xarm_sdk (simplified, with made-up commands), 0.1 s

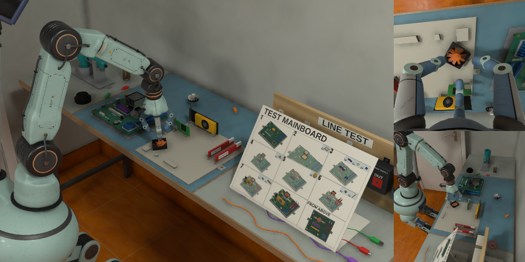R 410 -67 66, 7 -1 -100, 57 82 3, 58, tips 0 -38 147, 31 18 147, -32 19 147. Base. Camera -658 -1385 1148, 58 61 -54, 72 -69 0
arm.set_servo_cartesian([409.8, -67.1, 66.0, 178.1, 3.8, 145.3])
arm.set_gripper_position(346)
arm.move_thumb(0.0, -37.9, 147.3)
arm.move_index(31.4, 17.9, 147.2)
arm.move_middle(-31.6, 18.6, 147.1)
base.move(0.0, 0.0, 0.0)

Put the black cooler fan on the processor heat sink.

arm.set_servo_cartesian([408.7, -73.0, 59.8, 179.3, 0.7, 143.5])
arm.set_gripper_position(450)
arm.move_thumb(0.0, -45.6, 147.0)
arm.move_index(39.7, 22.4, 147.0)
arm.move_middle(-39.6, 23.2, 146.6)
base.move(0.0, 0.1, 0.0)
